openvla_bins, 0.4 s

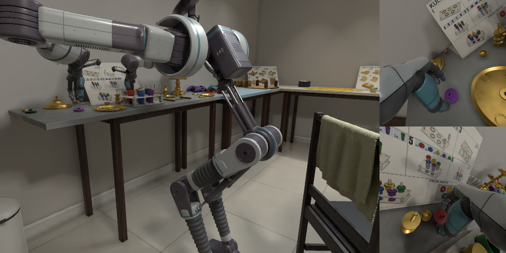R -403 -200 1593, -1 97 26, -15 -26 95, 45, tips 21 24 153, 34 90 154, 9 89 154. L -600 -153 1259, -2 97 25, 71 19 -68, 60, tips 21 -17 153, 34 -98 155, 9 -98 155. Base. Camera 1047, 0 -97 -24

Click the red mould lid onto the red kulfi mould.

128 125 127 128 128 128 66 128 128 128 128 128 128 128 128 128 128 128 128 128 128 128 128 128 128 128 128 128 128 128 128 128 128 128 128
